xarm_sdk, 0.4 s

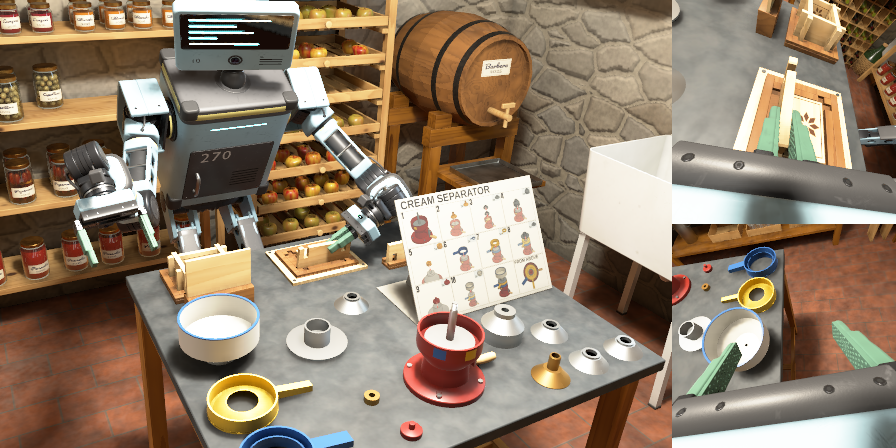R 705 -453 249, 75 12 -65, 15 -99 0, 110. L 556 103 66, -7 -86 -51, -99 1 11, 11. Base. Camera 1888 -671 892, -77 45 -44, 49 87 5
right.set_servo_cartesian([705.1, -453.3, 248.7, -179.8, -49.4, 8.7])
right.set_gripper_position(848)
left.set_servo_cartesian([555.7, 102.5, 65.5, 167.9, -58.7, -80.4])
left.set_gripper_position(87)
base.move(0.0, 0.0, 0.0)

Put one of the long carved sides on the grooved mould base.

right.set_servo_cartesian([704.9, -453.3, 248.8, -179.8, -49.4, 8.7])
left.set_servo_cartesian([549.8, 100.9, 60.5, 178.2, -57.5, -89.2])
left.set_gripper_position(0)
base.move(0.0, -0.1, 0.0)
